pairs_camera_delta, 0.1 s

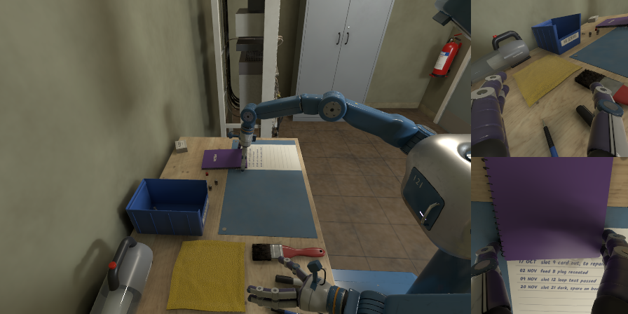R 31 5 1151, -13 80 58, -1 -59 81, 126, tips 0 -85 139, 12 85 140, -12 85 140. L 86 299 607, -80 -4 60, 60 -19 78, 126, tips 0 75 145, 12 -74 147, -12 -74 147. Camera 683, -3 -81 -58

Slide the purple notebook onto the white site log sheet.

R: position x=+0 y=+1 z=+0 rotation rx=-0.1 ry=-0.1 rz=-0.1 thumb thumb_x=+0 thumb_y=+23 thumb_z=+9 index index_x=+0 index_y=-22 index_z=+9 middle middle_x=+0 middle_y=-21 middle_z=+9 | L: position x=+0 y=+0 z=+0 rotation rx=+0.0 ry=+0.2 rz=+0.1
